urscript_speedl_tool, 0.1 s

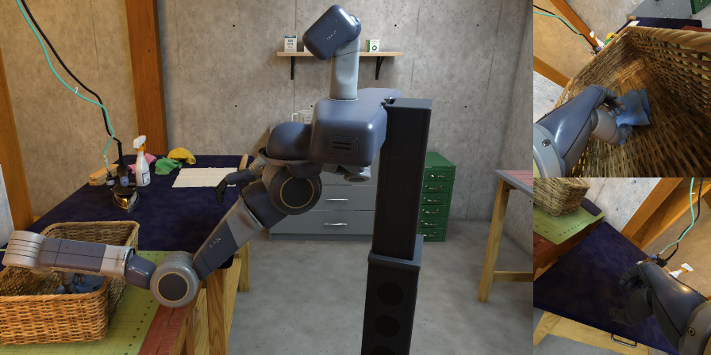R -125 529 1306, -26 97 3, -96 -26 11, 49, tips 15 15 124, 21 79 126, 4 79 125, -13 79 122, -28 82 110. L -468 577 888, -1 98 20, 4 20 -98, 29, tips 15 -25 124, 21 -69 125, 4 -69 125, -13 -68 121, -28 -70 109. Base. Camera 1511, 0 32 95, 100 0 0

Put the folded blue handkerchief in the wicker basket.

speedl(in_tool([0.000, 0.000, 0.000, 0.00, 0.00, 0.00]), a=5) # right
rq_move(124) # right
set_thumb([0.000, 0.000, 0.000]) # right
set_index([0.000, 0.000, 0.000]) # right
set_middle([0.000, 0.000, 0.000]) # right
set_ring([0.000, 0.000, 0.000]) # right
set_little([0.000, 0.000, 0.000]) # right
speedl(in_tool([-0.002, 0.011, -0.004, -0.04, -0.02, 0.00]), a=5) # left
rq_move(178) # left
set_thumb([0.000, 0.000, 0.000]) # left
set_index([0.000, 0.000, 0.000]) # left
set_middle([0.000, 0.000, 0.000]) # left
set_ring([0.000, 0.000, 0.000]) # left
set_little([0.000, 0.000, 0.000]) # left
set_base([0.000, 0.000, 0.00])
